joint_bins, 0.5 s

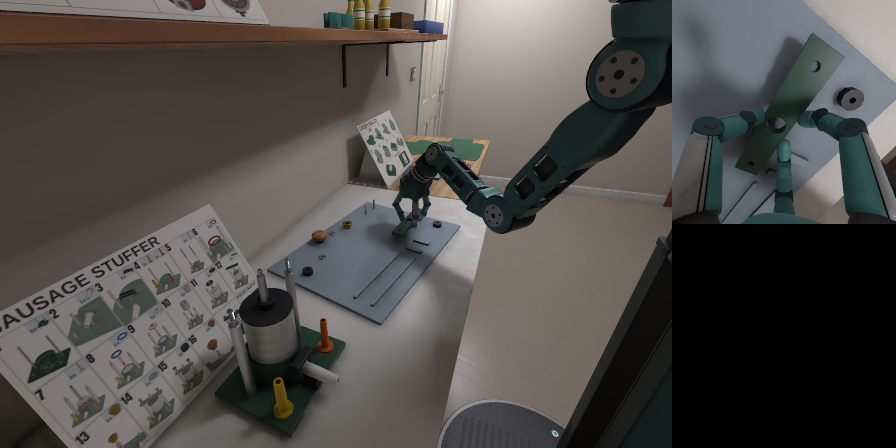R joints 40 23 90 19 -77 148, 473 -288 900, -1 -4 -100, -99 13 0, 41, tips 0 -34 153, 23 13 151, -22 13 151. Torso joints 729. Base. Camera 238 673 1414, 42 -77 -47, -89 -46 -5

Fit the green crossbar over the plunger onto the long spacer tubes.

104 117 163 114 106 84 45 128 128 128 129 126 128 127 127 128 128 128 128 128
